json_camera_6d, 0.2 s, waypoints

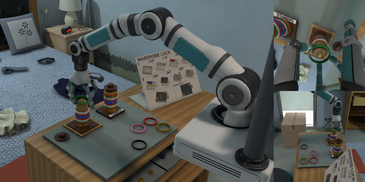R -255 33 1482, -5 88 46, -96 9 -28, 66, tips 0 -40 146, 100 -32 140, 25 33 147, -24 34 146, -95 -31 143. Base. Camera 908, 5 -88 -47
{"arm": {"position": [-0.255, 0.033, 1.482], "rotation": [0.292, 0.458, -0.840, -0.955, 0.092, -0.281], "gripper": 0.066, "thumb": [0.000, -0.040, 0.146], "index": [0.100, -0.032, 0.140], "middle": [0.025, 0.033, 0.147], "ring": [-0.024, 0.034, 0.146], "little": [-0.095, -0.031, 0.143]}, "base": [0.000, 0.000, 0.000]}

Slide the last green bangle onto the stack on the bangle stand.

{"arm": {"position": [-0.257, 0.065, 1.497], "rotation": [0.296, 0.456, -0.839, -0.954, 0.094, -0.285], "gripper": 0.051, "thumb": [0.000, -0.032, 0.144], "index": [0.099, -0.032, 0.141], "middle": [0.021, 0.026, 0.145], "ring": [-0.019, 0.027, 0.144], "little": [-0.099, -0.032, 0.139]}, "base": [0.000, 0.000, 0.000]}
